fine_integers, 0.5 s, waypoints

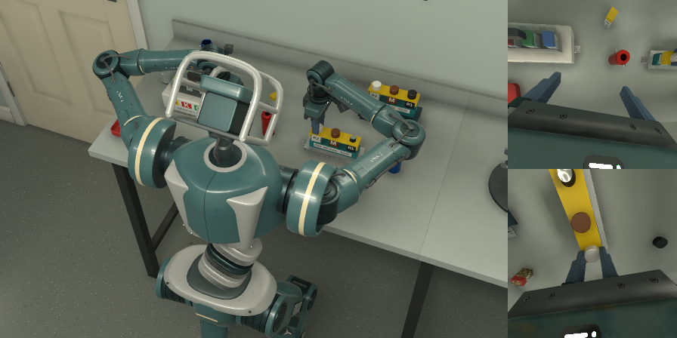R 444 -93 938, 0 1 -100, -100 8 1, 26. L 382 158 1030, 30 -6 -95, -21 -98 0, 110. Base. Camera -885 -514 2424, 57 28 -77, 38 -92 -5
44419,-9329,93794,-21321,23050,142,2565,38215,15795,103049,30549,-3244,4817,11000,0,0,0

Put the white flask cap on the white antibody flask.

44496,-9336,93694,-21271,23029,55,4065,38243,15790,103027,30551,-3245,4809,11000,11,3,0
